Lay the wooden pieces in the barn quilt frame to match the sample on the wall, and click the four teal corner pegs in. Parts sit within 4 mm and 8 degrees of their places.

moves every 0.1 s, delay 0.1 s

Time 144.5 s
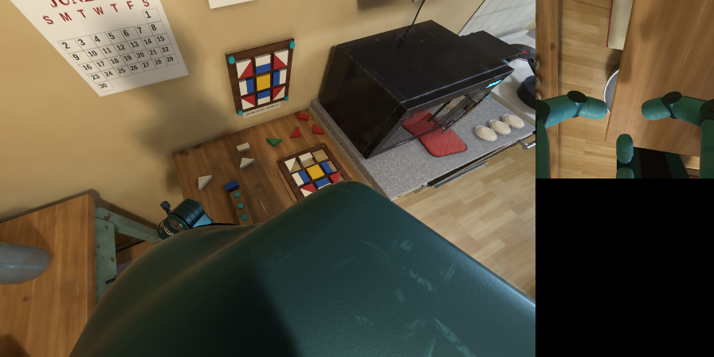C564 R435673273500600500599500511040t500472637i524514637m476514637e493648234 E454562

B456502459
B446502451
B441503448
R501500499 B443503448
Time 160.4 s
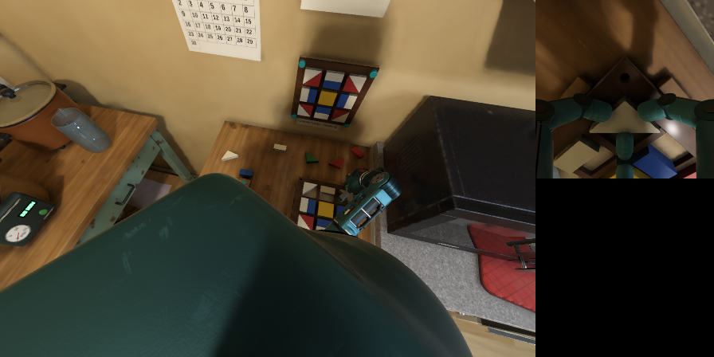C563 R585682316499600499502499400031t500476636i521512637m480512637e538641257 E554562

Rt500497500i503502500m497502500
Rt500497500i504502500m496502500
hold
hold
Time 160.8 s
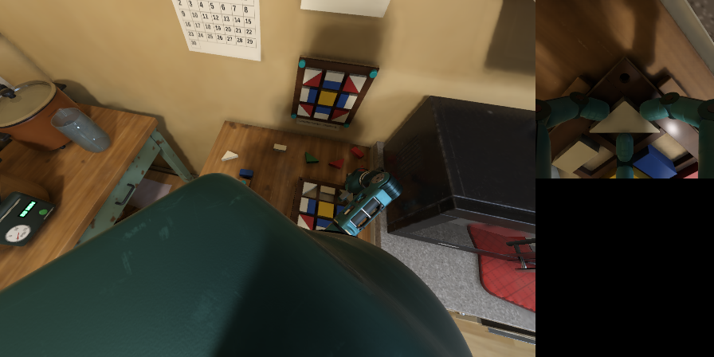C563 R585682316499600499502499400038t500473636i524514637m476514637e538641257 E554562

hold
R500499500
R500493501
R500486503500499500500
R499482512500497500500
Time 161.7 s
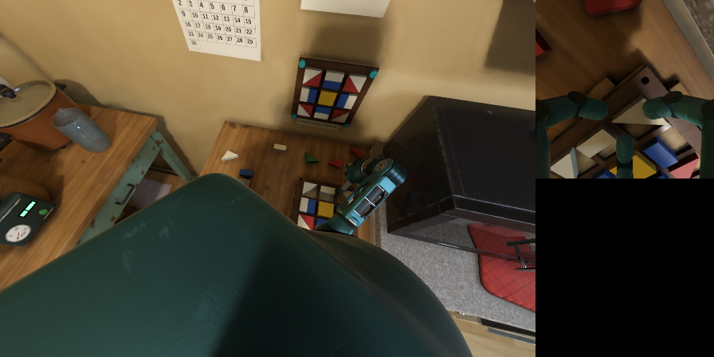C563 R584673330499600499514499401040t500472636i525514637m475514637e544634267 E554562

R496500555501488500500
R496507551501489500500
R497512543501491499500
R498516529501495499500
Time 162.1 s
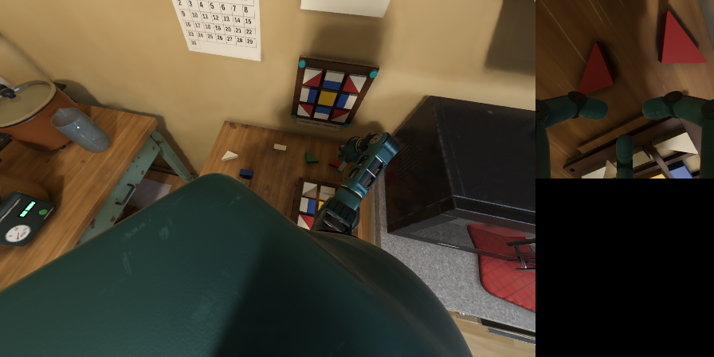C563 R583674349499600499528499404040t500472636i525514637m475514637e548623282 E554562

R499516517502497499500
R500511506
hold
hold
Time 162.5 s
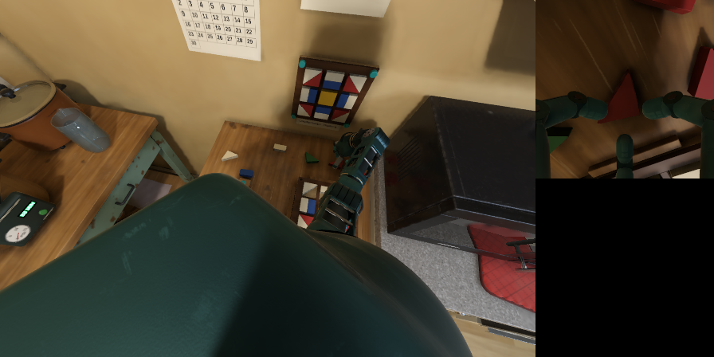C563 R582679355500600500532500405040t500472636i525514637m475514637e549620285 E554562

R500501500
hold
R500504500
R500510500
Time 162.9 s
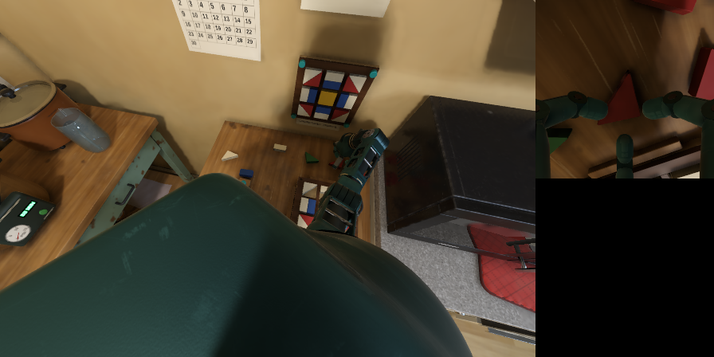C563 R582680355501600500532500405040t500472636i525514637m475514637e549620285 E554562

R500514500
R500511500
R500506500
R500503500
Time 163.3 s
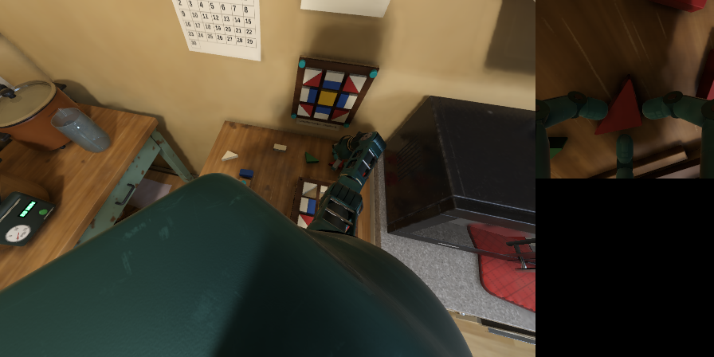C563 R582685355500600500531500405040t500472636i525514637m475514637e549620285 E554562

hold
hold
Rt500504500i497498499m503498499
Rt500507500i495497499m505497499
Rt500506500i495497500
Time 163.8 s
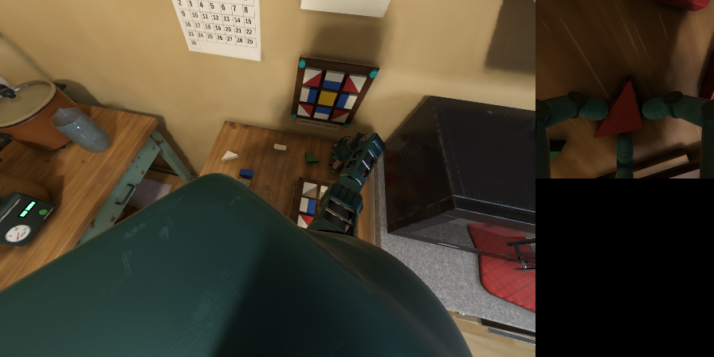C563 R582685355501600500531500405037t500474636i524514636m476514637e549620285 E554562

Ri496498500m504498500
R500500500499500501500t500498500i499500500m501500500
R500500500t500504496i491495494m509495494
Rt500511492i484491488m516491488
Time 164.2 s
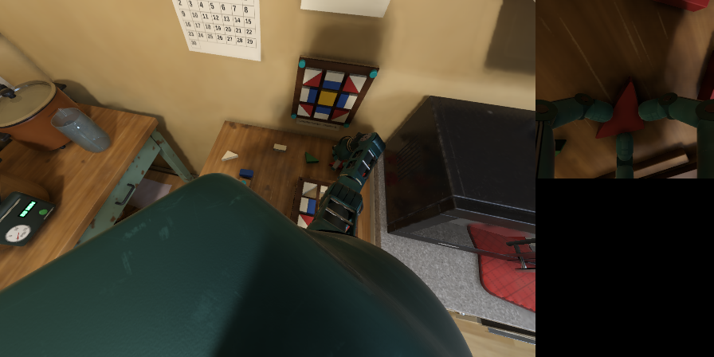C563 R583685355500600500531500405031t500477637i521512637m479512637e550619286 E554562

Rt500515490i479488484m521488484
hold
hold
hold
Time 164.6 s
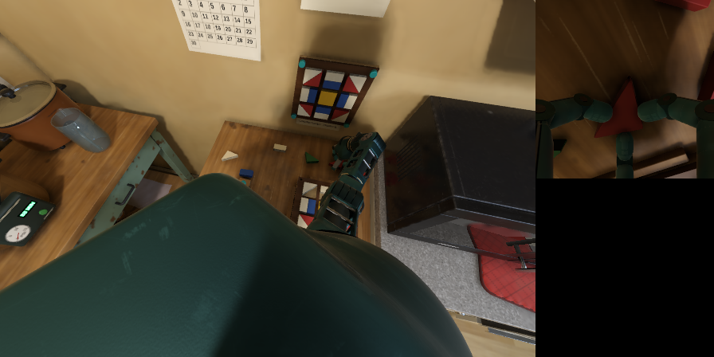C563 R582685355500600500531500405030t500477636i521512636m480512636e550619286 E554562

R500493500
R499485499
R497477496
R492473491500499500500
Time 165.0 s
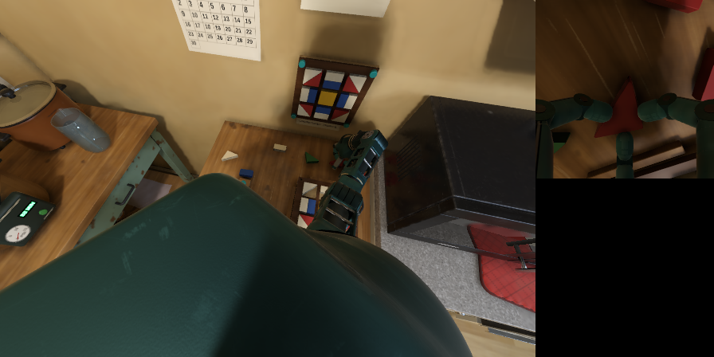C563 R582679355500600500531500405030t500477636i521512636m480512636e549620284 E554562

R482474480500497500500
R472480469500495500500
R465487461500494500500
R462493458499493500500
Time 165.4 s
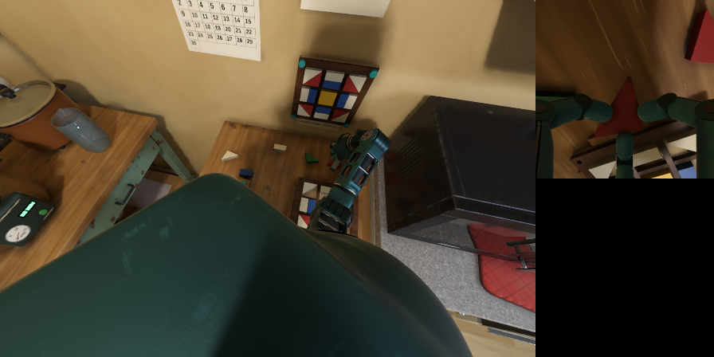C563 R572670344501600501537501407030t500477636i521512636m480512636e541631275 E554562

R460498457499493501500
R461502457499492501500
R464505460499492501500
R468508465499493501500
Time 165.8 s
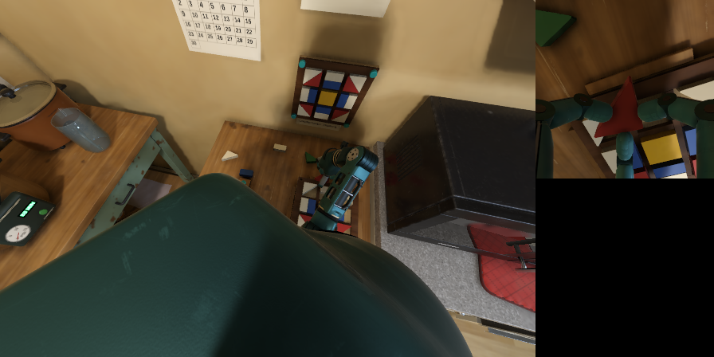C563 R556670326501600501547501412030t500477636i521512636m480512636e530642261 E554562

R476510474499494501500
R484511482499496501500
R492507491499498500500
hold
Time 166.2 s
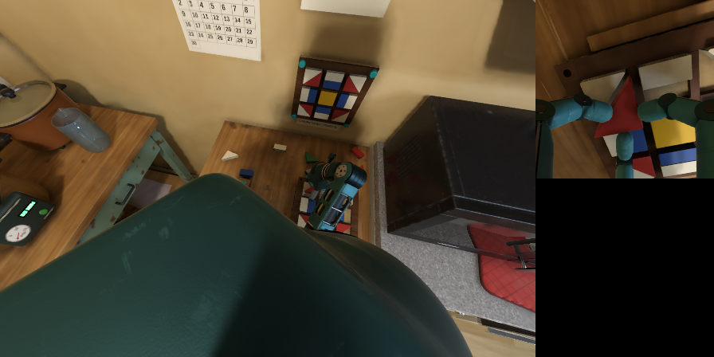C563 R549674318500600500552500415030t500477636i521512636m480512636e525645253 E554562

hold
hold
R500504500501500501500i480487484m520487484
R500508500501500502500
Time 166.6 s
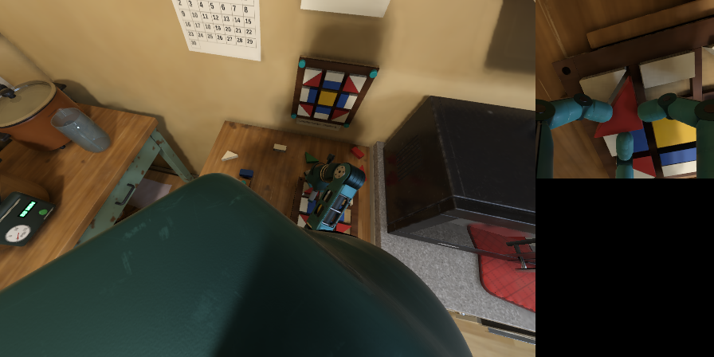C563 R548675318500600501552500415030t500477636i521512636m480512636e525645253 E554562

R500510499i480487484m520487484
R500509500i480487484m520487484
R499507501501500500500i480487484m520487484
R499505502i480487484m520487484
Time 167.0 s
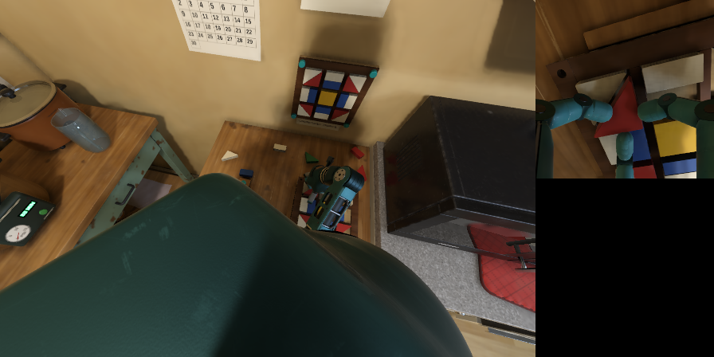C563 R548678318498600501552502415030t500477636i521512636m480512636e524645252 E554562

R499504501i480487484m520487484
R500504501i480487484m519487484
R500504500i480487484m519487484
R500503500i480487484m519487484
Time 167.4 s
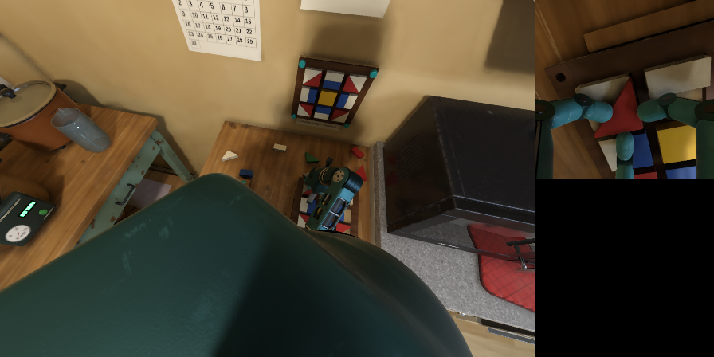C563 R548680318498600502552502415030t500477636i521512636m480512636e524646251 E554562

R500502499i480487484m519487484
Ri480487484m519487484
R500500500i480487484m519487484
Ri480487484m519487484
Rt500511493i485489488m515489488
Rt500504498i494496497m506496497
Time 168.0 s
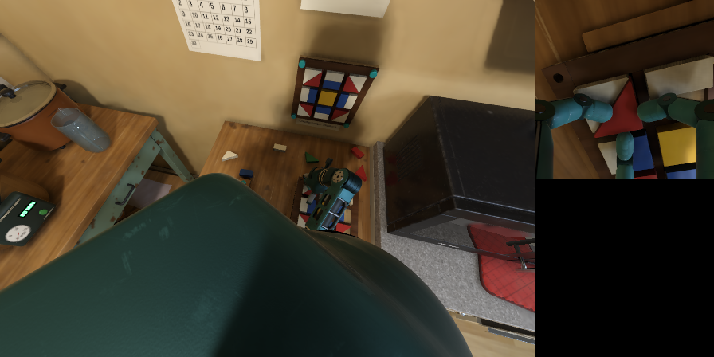C563 R548681318498600502552502415030t500477636i521512636m480512636e523646251 E554562

Rt500499500i501500500m499500500
Rt500498500
Rt500497500i502501500m498501500
Rt500496500i504502500m496502500
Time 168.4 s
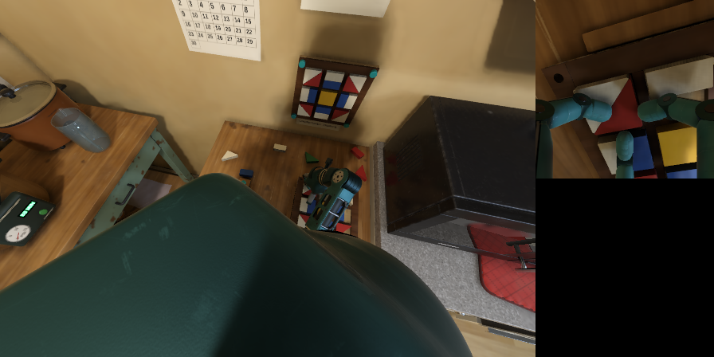C563 R548681318499600502552502415032t500475636i521512636m479512636e523646251 E554562

hold
Rt500498500
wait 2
R500499500
R498493501500499500500
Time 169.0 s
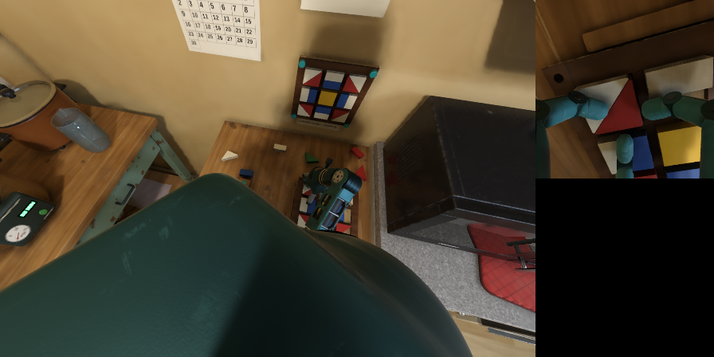C563 R548681318499600502552502415039t500472636i524514636m476514636e523646251 E554562

R494487503500498500500
R484486509500494500500
R472488515500490500500
R461490522500487499500
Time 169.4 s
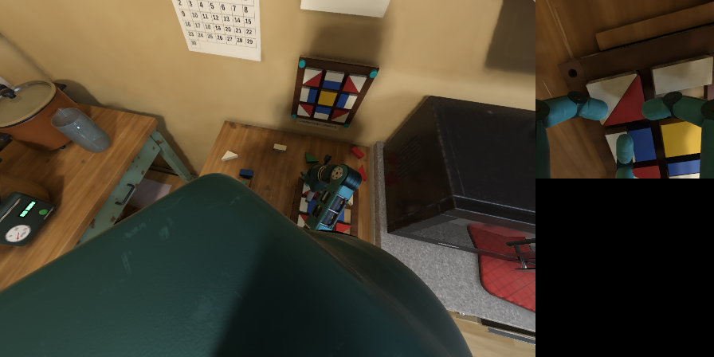C563 R543676321499600502557502418039t500472636i524514636m476514636e523645254 E554562

R453492527500484499500
R447494529500483500500
R445495530500483501500
R444496531500483501500
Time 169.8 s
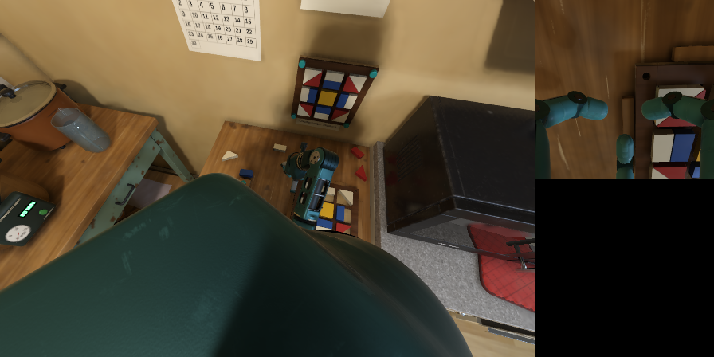C563 R524673332500600501574501433039t500472636i524514636m476514636e519642263 E554562

R443496531500484500500
R443497531500485500500
R443497531500486500500
R444498532501487501500
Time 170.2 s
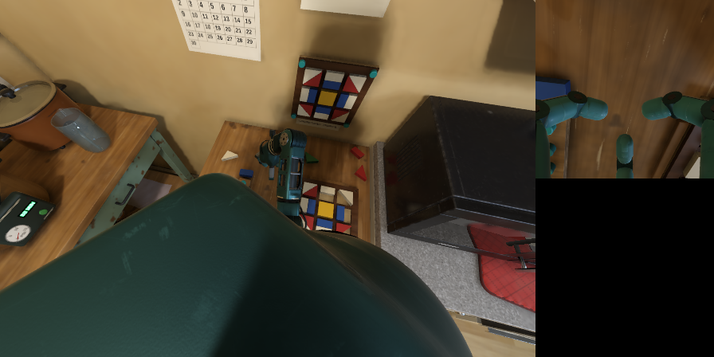C563 R500672345500600500588500452039t500472636i524514636m476514636e512637277 E554562

R444498532501487501500
R444499531500488501500
R445499531500489500500
R448499529501491500500
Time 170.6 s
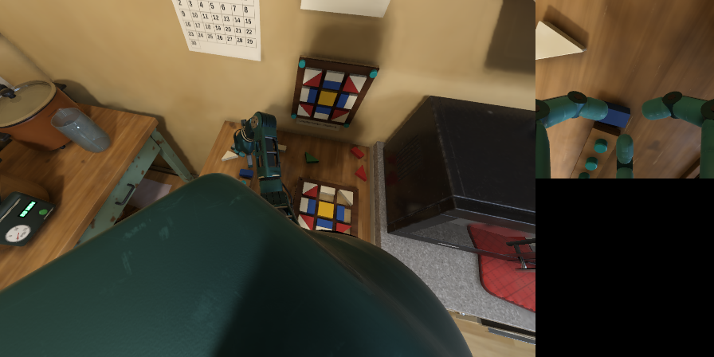C563 R476671358500600499595500468039t500472636i524514636m476514636e501625291 E554562

R454499526501493501500
R464500521501494501500
R475500515501496501500
R488500508
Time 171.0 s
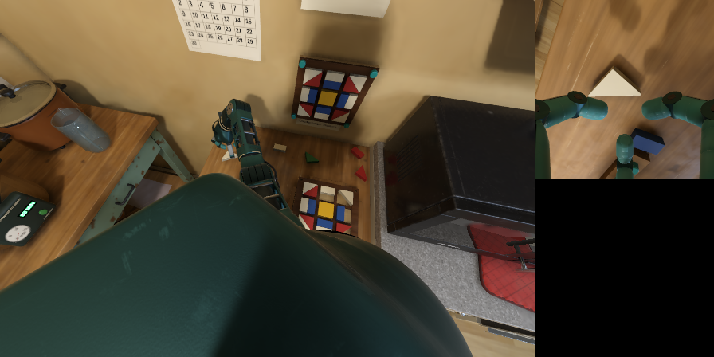C563 R458671368500600499598499479039t500472636i524514636m476514636e492611301 E554562

R497499503
hold
hold
hold
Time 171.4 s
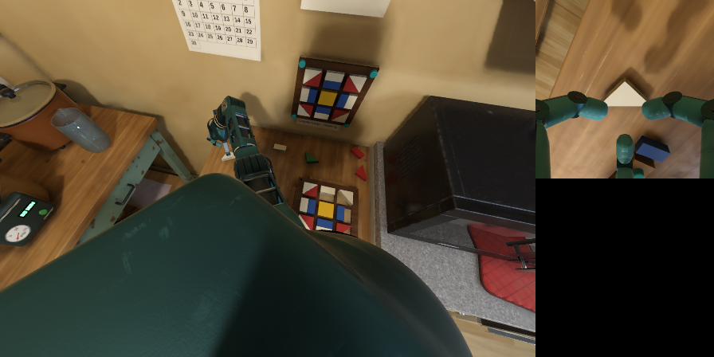C563 R456671369500600500598500479039t500472636i524514636m476514636e492610302 E554562

hold
R500503500
R500509500e500509500
R500516500e500518500
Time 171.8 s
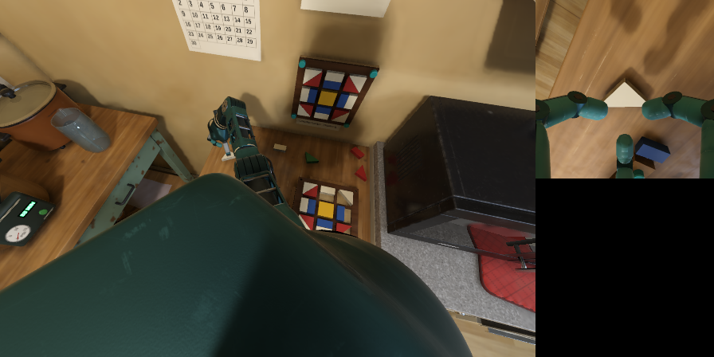C563 R456671369500600500598500479039t500472636i524514636m476514636e492610302 E554562

R500520500e500523500
R500518500e500519500
R500511500e500511500
hold
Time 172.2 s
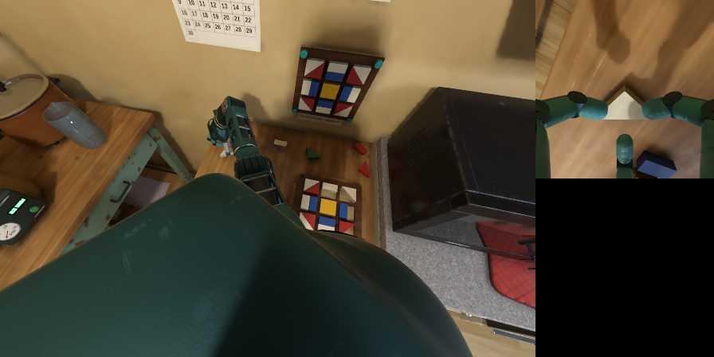C563 R456671369500600500598500479039t500472636i524514636m476514636e492610302 E554562

hold
hold
hold
R500508500500499500500
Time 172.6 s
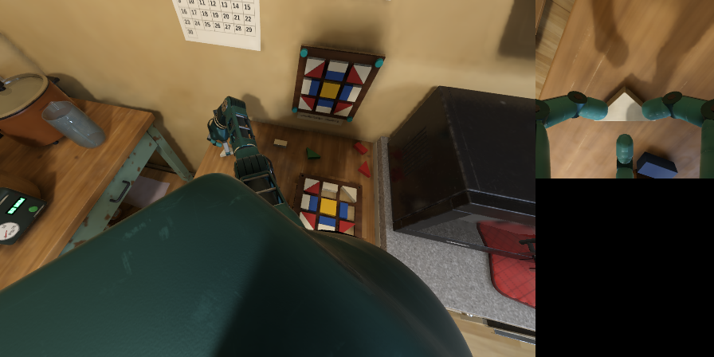C563 R456671369500600500598500479039t500472636i524514636m476514636e492610302 E554562

R500514500500499499500
R500514500
R500509500
hold
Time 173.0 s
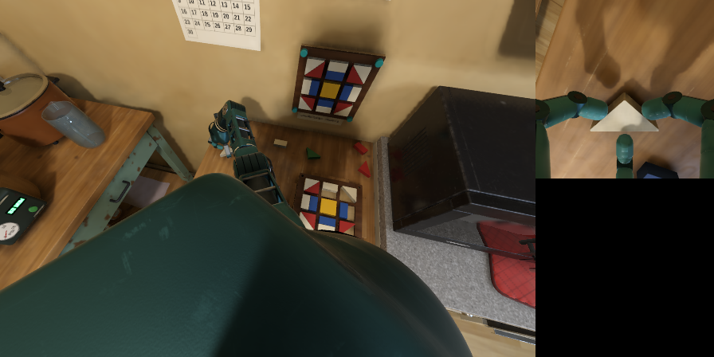C563 R456676369501600500598499480039t500472636i524514636m476514636e491609303 E554562

R501501500
hold
hold
R499500500t500504500i498499500m502499500
Rt500506500i496498500m504498500
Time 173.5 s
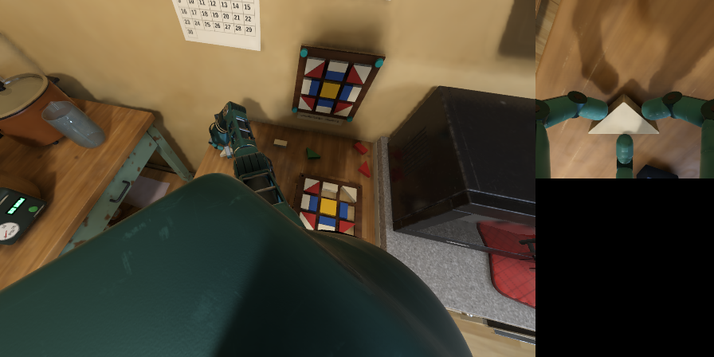C563 R456676369501600500598499480039t500473636i524514636m476514636e492609303 E554562

R499499500
Rt500504500i496498500m504498500
Ri496498500m504498500
Rt500501499i496498498m504498498
